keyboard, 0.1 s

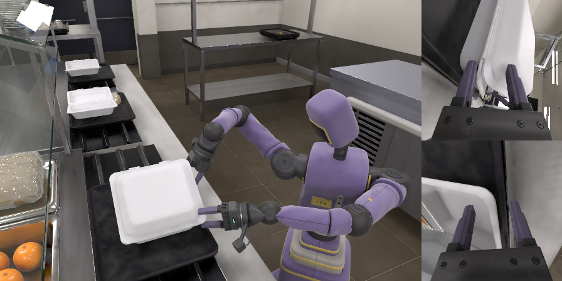R -68 590 829, -44 88 -17, 82 47 32, 44. L -18 594 653, -98 17 8, -17 -98 1, 37. Camera 680, 0 47 88, 100 0 0

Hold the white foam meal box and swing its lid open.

R> a1 f6 s9
